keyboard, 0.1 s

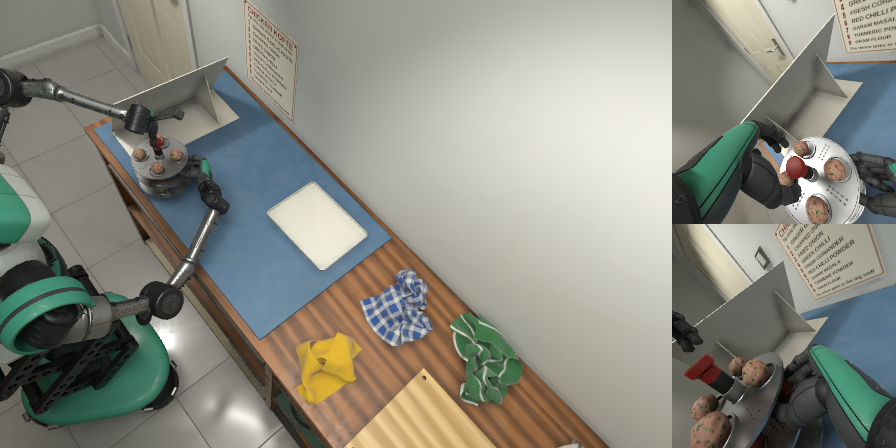R -352 1248 939, -90 25 35, 36 0 93, 21, tips 15 21 124, 15 70 126, 6 44 69, -10 41 61, -22 40 56. L -412 1108 933, -1 100 4, 33 4 -94, 56, tips 15 -12 124, 24 -82 126, 6 -83 125, -10 -40 66, -21 -39 60. Base. Camera 1354, 11 85 51, 99 -13 0

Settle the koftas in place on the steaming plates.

R> a1 x15
